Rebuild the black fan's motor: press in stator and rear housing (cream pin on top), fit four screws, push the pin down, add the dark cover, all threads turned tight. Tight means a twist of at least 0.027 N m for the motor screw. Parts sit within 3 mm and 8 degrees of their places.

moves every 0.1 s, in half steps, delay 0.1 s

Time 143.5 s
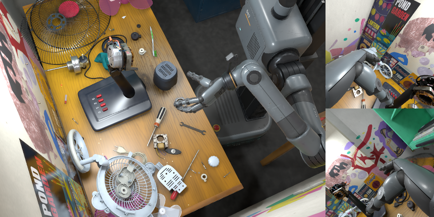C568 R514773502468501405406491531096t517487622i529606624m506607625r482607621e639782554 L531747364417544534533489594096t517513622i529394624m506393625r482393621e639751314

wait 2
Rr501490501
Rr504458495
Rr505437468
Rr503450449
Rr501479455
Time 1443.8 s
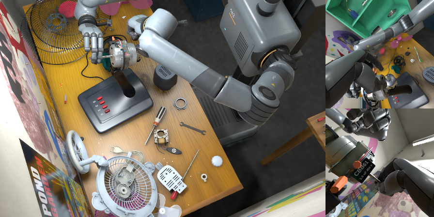C568 R455741389504540409533413463000t517542623i524552623m506550622r486543556e507768494 L492732404489599492554499416017t516476624i526430625m506456573r487460565e576700334

Lr500500501
hold
hold
hold
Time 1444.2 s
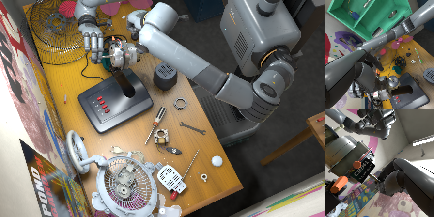C568 R455741389504540409533413463000t517542623i524552623m506550622r486543556e507768494 L492729404489599492554499416017t517477624i526431625m506456574r487460566e576700334

hold
L503500502
hold
hold
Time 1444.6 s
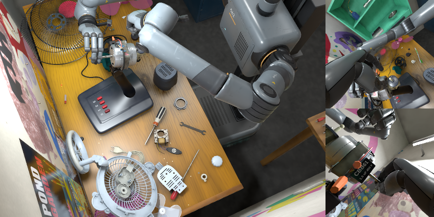C568 R455741389504540409533413463000t517542623i524552623m506550622r486543556e507768494 L493729405489599492554499416017t517477624i526431625m506456574r487460567e576700334

hold
R503496502t502514494i500496498m500500499r500500501 L520492456
Rt500498499i501509501m500512502r500499505 L537484412
Rt500479501i502522502m500524503r500496507 L544480389
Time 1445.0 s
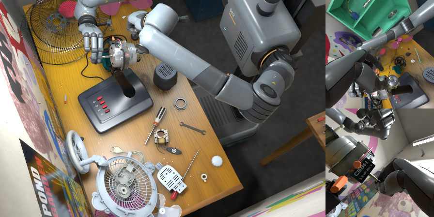C568 R454741390504540408533413463000t517542622i524553623m506551622r486543557e507768494 L494728399489599492554499416017t517477624i526431625m506456574r487460567e581701329

Rt500472501i502526501m500527502r500499507 L543484395
R501502503t500474500m500518501r500500506 L527490437
R498504508t500487500r500500504 L507496481
R495500516t500497500
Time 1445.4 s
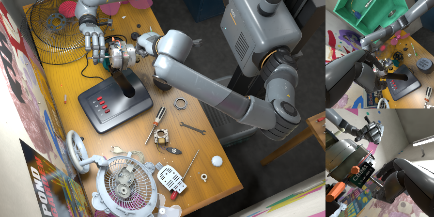C568 R455740389504540409533413463049t517514623i526579624m506579625r487541565e507767494 L502726381488599493554500416017t517477624i526431625m506456574r487460567e590704323

R496492526
R498482538
R497476555
R490476583e505490545
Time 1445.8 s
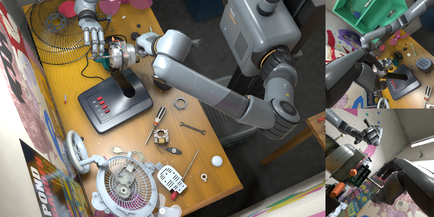C568 R454738396504540409533413463050t517513623i527580624m506580625r487540567e508767499 L501726381489599492554499416017t517477624i526431625m506456574r487460567e589704324

R481478601e508494545
R481482589e508502529
R488488563
R493494531 L501500498
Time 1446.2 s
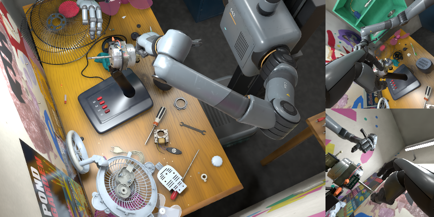C568 R451734415504540409533413463050t517513623i527580624m506580625r487540567e510767507 L501726382489599492554499416017t517477624i526431625m506456574r487460567e589704324

hold
hold
hold
hold
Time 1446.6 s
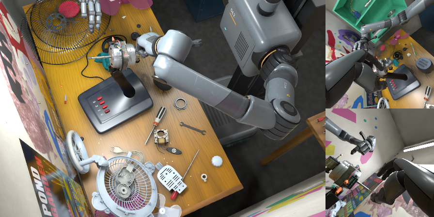C568 R451733417504540409533413463050t517513623i527580624m506580625r487540567e510767507 L501726381489599492554499416017t517477624i526431625m506456574r487460567e589704324

hold
L498500499
R501502498
hold
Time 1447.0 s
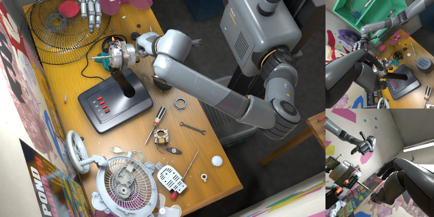C568 R451734417504540409533413463050t517513623i527580624m506580625r487540567e510767507 L501726381489599492554499416017t517477624i526431625m506456574r487460567e589704324

hold
hold
B496500500
B484500500
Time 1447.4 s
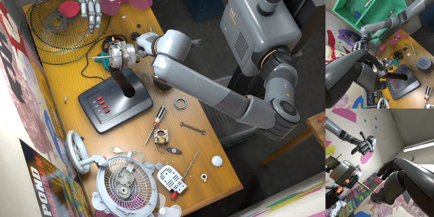C568 R451734417504540409533413463050t517513623i527580624m506580625r487540567e510767507 L501726381489599492554499416017t517477624i526431625m506456574r487460567e590704324

B469500500
B456500500
B448500500
B447500500
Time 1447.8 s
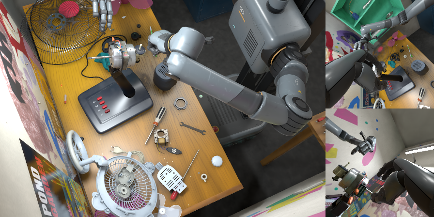C568 R467734422504540409533413463050t517513623i527580624m506580625r487540567e526767512 L517726387489599492554499416017t517477624i526431625m506456574r487460567e606704329

B453500500
L490504497 B466500500
B482500500
hold
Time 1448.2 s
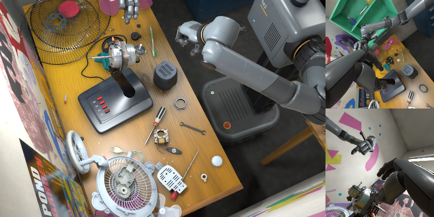C568 R483733428504540409533413463050t517513623i527580624m506580625r487540567e541767518 L533725392488599492554499416017t517477624i526431625m506456574r487460567e621704334

hold
hold
hold
hold
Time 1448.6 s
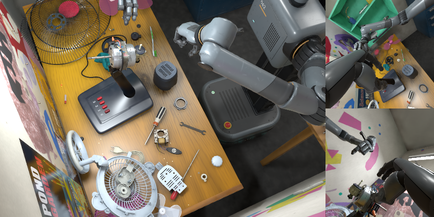C568 R481734427504540409533413463050t517513623i527580624m506580625r487540567e541767517 L531726392489599492554499416017t517477624i526431625m506456574r487460567e620704334

hold
hold
hold
hold
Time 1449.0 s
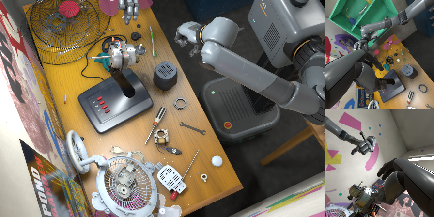C568 R482734427504540409533413463050t517513623i527580624m506580625r487540567e541767517 L532726392489599492554499416017t517477624i526431625m506456574r487460567e620704334

hold
Rt500498500i500504500m500501500
Rt499485500i502518498m500511499r500500507
Rt499468496i504535492m500524497r500511529
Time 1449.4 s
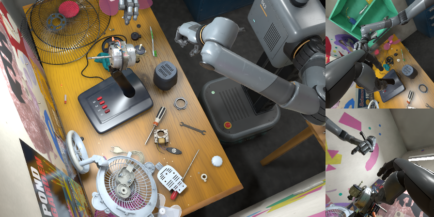C568 R482734427504540409533413463060t517509624i527586624m506583625r487540569e541767517 L532726392489599492554499416017t517477624i526431625m506456574r487460567e620704334

Rt500458486i504541484m500540488r496552546
Rt501466482i503531484m500537485r493580531
Rr493575504
Rm500511493r496542489
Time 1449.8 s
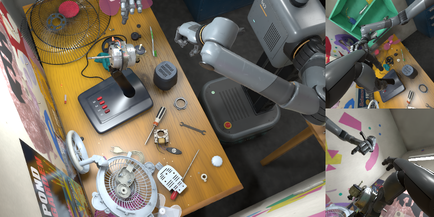C568 R482734427504540409533413463096t517466609i532629607m506626611r481615612e541767517 L532726392489599492554499416017t517477624i526431625m506456574r487460567e620704334

Ri500501499m500505497r498516492
Rt500501500i500499501m500501500r500503499
R510510503503498502500t500504505i499495505m500495504r500496504
R523526509509496505500t500504505r501495505
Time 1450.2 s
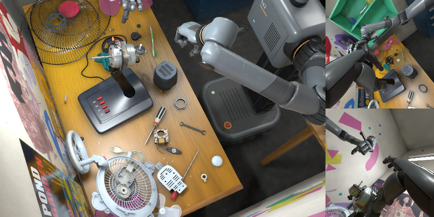C568 R483735427505541409534414463096t517467609i532628608m506629610r480628606e541767518 L532726392489599492554499416017t517477624i526431625m506456574r487460567e620704334

R537550513517492510500t500504505i499494505m500495504r501494504
R550570514527490514500i500498501m500501500r500496503
R554586512536486515500t499505503i500496502m500499500e515500537
R551592505540486515500t499500500m500497502r500499501e510494530
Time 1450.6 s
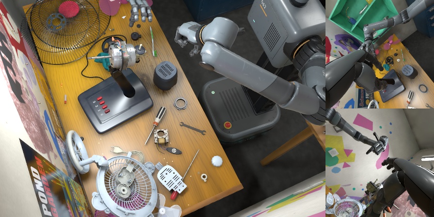C568 R492749430506558419544425450096t517472615i531623612m506626612r480623611e544769525 L532726392489599492554499416017t517477624i526431625m506456574r487460567e620704334

R543594498544486513500t499504502i500497502m500498501e505488519
R538596491546484509500t500510505i500494503m500497501e495482504
R535596484550484507500t500517507i500491504m500496501e490484489
R535598481552486506500t500515506e484486476
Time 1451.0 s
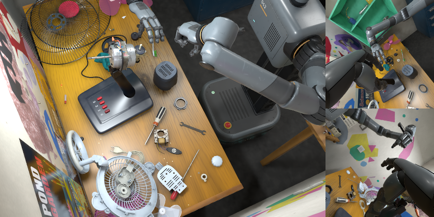C568 R501771429509582444555449434096t517482620i530616616m506621614r480622611e544766526 L532726392489599492554499416017t517477624i526431625m506456574r487460567e620704334

R534598479553486504500i500496502m500497501e482486468
R533598476555486503500t500484493i501508497m500502501
R536598475555486503500
R539598474556486501500
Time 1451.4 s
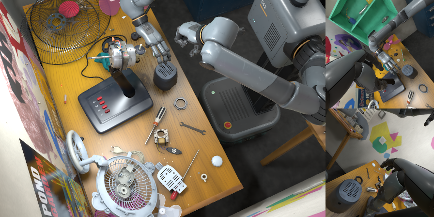C568 R508793426512598482563479426096t517476617i531619615m506622615r480622611e540764517 L532726392489599492554499416017t517477624i526431625m506456574r487460567e620704334

R536584480549488500500
R528564484538490500500
R520538491522494502500
R509514496509498501500
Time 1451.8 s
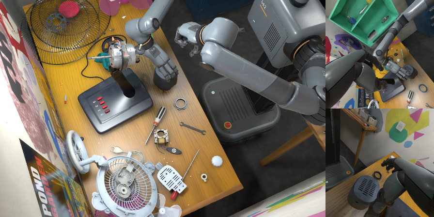C568 R515808423513598512569500427096t517474616i531621614m506622615r480622611e538765506 L532726391489599492554499416017t517477624i526431625m506456574r487460567e620704334

R502500501
hold
hold
Lt506497500i500495500m500500502
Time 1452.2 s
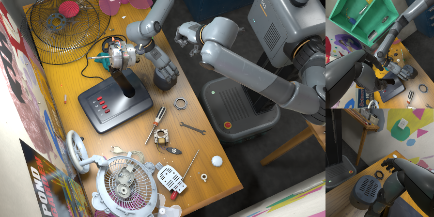C568 R515808423513598512569500427096t517474616i531621614m506622615r480622611e538765506 L532726392489599492554499416017t517477624i526431625m506456574r487460567e620704334

Lt530484497i502475499m500499518r500501508
Lt548464485i505453492m500467547r500489536
Lt544448468i507439475m500414539r496445551
Lt516441457i505455474m500398504r492403523
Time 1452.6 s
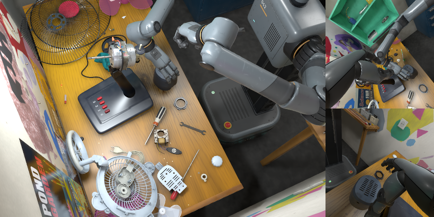C568 R515808423513598512569500427096t517474616i531621614m506622615r480622611e538765506 L532726392489599492554499416026t567443609i530382617m506420624r486446607e620704334

Lt492455466m500428478r492415495
Lt486476482i501495495m500478486r495454480
Lt493493495i500504503m500498498r498484487
Lt497498499i498520512m500512508r500498498
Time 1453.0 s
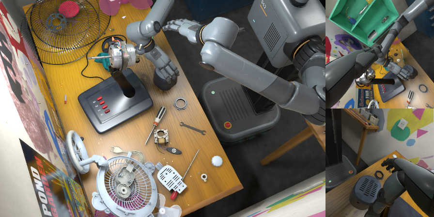C568 R515808423513598512569500427096t517474616i531621614m506622615r480622611e538765506 L532726392489599492554499416026t562400575i533361601m506353607r479359601e620704334

Lt502502502i496541511m500533513r502520511
Lt505504503i495548501m500551506r504546513
Lt505505503i497536493m500544498r505549504
Lm500527492r503536495
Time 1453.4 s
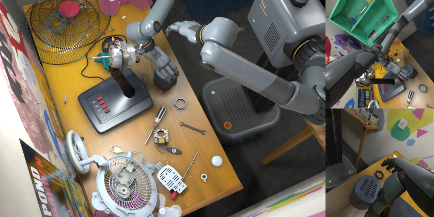C568 R515808423513598512569500427096t517474616i531621614m506622615r480622611e538765506 L532726392489599492554499416000t566403578i528414608m506404616r483403613e620704334

Lt501502501
Li500501499m500504497r501508496
Ri500499501m500499501 Lm500501499
R505516503t500501500m500499500r500496503 L490506497508498498500
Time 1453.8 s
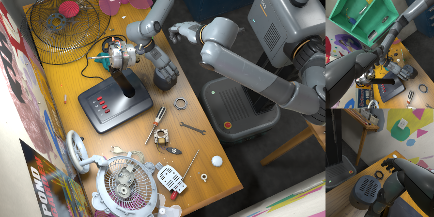C568 R515808423513598512569500427096t517473616i531621614m506622616r480622611e538765506 L532726392489599492554499416000t566405579i527419605m506415611r484421606e620704334

R513540506t500503501i500496502m500498501e506512513 L473514491522494495500
R515552507t500501500m500497502r500498502 L448528478538488491500
R510550506t500501501m500499500r500499501 L423538465552484487500
R509544505498502499500t500506503i500495502m500498500 L407540448561478484500
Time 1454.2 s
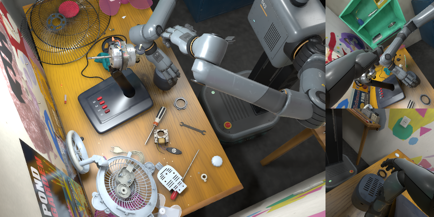C568 R517817425513598512569500427096t517475616i530617616m506619617r481619614e539768508 L522731389496598517561516423000t567405579i527419605m506415611r484421606e615711332

R507538504t500514506i500491504m500496501 L401538435563474482500
R504532505t500515506i500491504 L401534428560472482500
R504530505t500511504m500497502 L404530427560468482500
R502522504t500494497i501507497m500503499r500498501 L409528431560466482500
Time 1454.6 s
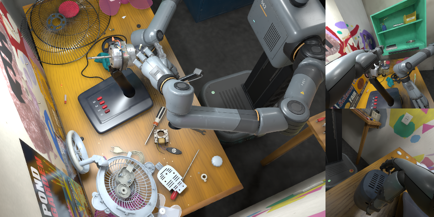C568 R519825426513598512568499427096t517489623i529608620m506615618r481618615e540772509 L501738376501581558579535449000t567405579i527419605m506415611r484421606e603726333

R502510501t500485493i501509497m500503500r500499500 L415524436559466484500
Rt500485493i501508497 L424520447559466484500
Rt500493497i500503499 L434516462559466484500
Rt500499499r500501500 L446514481559468487500
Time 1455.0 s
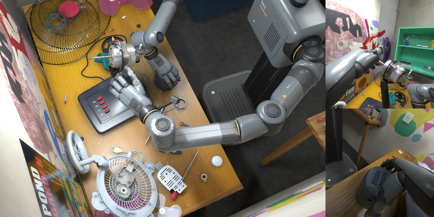C568 R519826426513598512568500427096t517475616i530617617m506618618r481617615e541772509 L484741366491550586592538487000t567405579i527419605m506415611r484421606e595739337

L457514497561470488500
L468512518560472490500
L478510536556476492500
L484506553541484494500
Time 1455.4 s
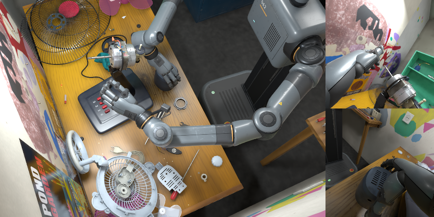C568 R519826426513598512568499427096t517477617i530618617m506618618r481618615e541772509 L476743369475511596594528521000t567405579i527419605m506415611r484421606e598752335

R502500501 L487504564
L485500571504498500500
L483502570
L488502551
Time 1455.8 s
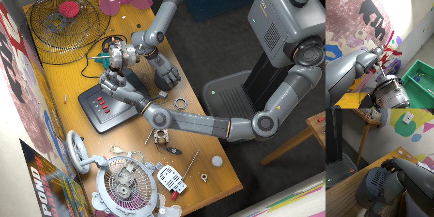C568 R519826426513598512568499427096t517477617i530618617m506618618r481618615e541772509 L473743383472503596593525526000t567405579i527419605m506415611r484421606e596758338

hold
hold
L501498498
Rt500499500i500498501m500499500r500498501
